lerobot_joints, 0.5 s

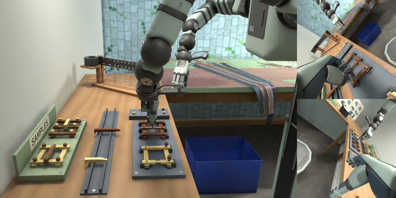R joints 104 77 46 131 30 2 -115, 328 -208 68, -1 0 -100, 36 93 -1, 81, tips 13 -10 103, 18 89 104, 3 90 105, -11 90 102. L joints 114 -2 -18 98 -56 -11 -77, 450 134 71, 0 -1 -100, -7 100 -1, 1, tips 13 -31 104, 21 -47 106, 5 -42 103, -9 -36 48. Torso joints 818. Base. Camera 440 859 399, 3 -94 -34, -100 -3 1
{"right_j1.pos": 104.5, "right_j2.pos": 76.7, "right_j3.pos": 46.0, "right_j4.pos": 131.3, "right_j5.pos": 30.5, "right_j6.pos": 1.7, "right_j7.pos": -115.1, "right_grip.pos": 100, "right_thumb_x.pos": 12.5, "right_thumb_y.pos": -10.4, "right_thumb_z.pos": 103.3, "right_index_x.pos": 17.7, "right_index_y.pos": 89.0, "right_index_z.pos": 104.3, "right_middle_x.pos": 3.3, "right_middle_y.pos": 89.6, "right_middle_z.pos": 105.3, "right_ring_x.pos": -10.5, "right_ring_y.pos": 89.9, "right_ring_z.pos": 102.2, "left_j1.pos": 114.3, "left_j2.pos": -2.3, "left_j3.pos": -17.8, "left_j4.pos": 98.4, "left_j5.pos": -56.1, "left_j6.pos": -10.6, "left_j7.pos": -77.1, "left_grip.pos": 1, "left_thumb_x.pos": 12.5, "left_thumb_y.pos": -31.3, "left_thumb_z.pos": 104.3, "left_index_x.pos": 21.0, "left_index_y.pos": -47.0, "left_index_z.pos": 105.7, "left_middle_x.pos": 5.2, "left_middle_y.pos": -42.0, "left_middle_z.pos": 103.4, "left_ring_x.pos": -8.5, "left_ring_y.pos": -35.7, "left_ring_z.pos": 48.0, "t1.pos": 817.7, "forward.pos": 0.0, "left.pos": 0.0, "turn_left.pos": 0.0}

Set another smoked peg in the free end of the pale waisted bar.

{"right_j1.pos": 104.5, "right_j2.pos": 76.7, "right_j3.pos": 46.0, "right_j4.pos": 131.2, "right_j5.pos": 30.5, "right_j6.pos": 1.7, "right_j7.pos": -115.1, "right_grip.pos": 100, "right_thumb_x.pos": 12.5, "right_thumb_y.pos": -10.3, "right_thumb_z.pos": 103.3, "right_index_x.pos": 17.8, "right_index_y.pos": 89.0, "right_index_z.pos": 104.3, "right_middle_x.pos": 3.3, "right_middle_y.pos": 89.6, "right_middle_z.pos": 105.3, "right_ring_x.pos": -10.6, "right_ring_y.pos": 89.9, "right_ring_z.pos": 102.2, "left_j1.pos": 110.1, "left_j2.pos": 12.6, "left_j3.pos": -25.8, "left_j4.pos": 87.9, "left_j5.pos": -61.9, "left_j6.pos": -21.2, "left_j7.pos": -82.6, "left_grip.pos": 0, "left_thumb_x.pos": 15.8, "left_thumb_y.pos": -37.8, "left_thumb_z.pos": 102.3, "left_index_x.pos": 19.2, "left_index_y.pos": -40.6, "left_index_z.pos": 103.6, "left_middle_x.pos": 5.3, "left_middle_y.pos": -42.6, "left_middle_z.pos": 103.4, "left_ring_x.pos": -8.5, "left_ring_y.pos": -35.2, "left_ring_z.pos": 48.4, "t1.pos": 817.6, "forward.pos": 0.0, "left.pos": 0.0, "turn_left.pos": 0.0}
